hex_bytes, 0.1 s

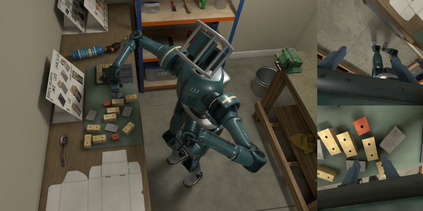R -245 1354 1093, -1 100 0, -9 0 100, 50. L 146 1101 541, 0 100 0, -56 0 83, 110. Base. Camera 1478, 2 80 59, 100 -2 0

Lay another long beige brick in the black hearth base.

8008028658008008008B0800800800800800800000800800800
